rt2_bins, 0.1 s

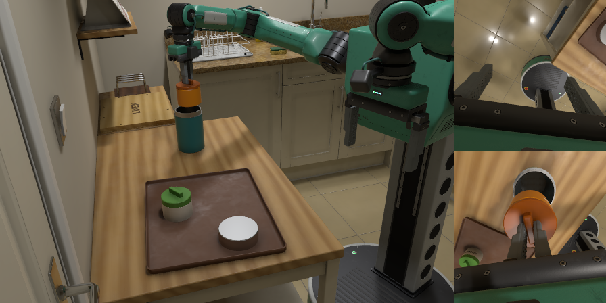R 498 -533 270, 0 1 -100, -96 -28 0, 12. L 587 283 347, 0 0 -100, 0 -100 0, 110. Base. Camera 1133 643 661, -49 -74 -45, -82 57 -4

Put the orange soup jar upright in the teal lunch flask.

0 126 122 126 128 128 125 255 128 128 128 128 128 128 0 128 128 128
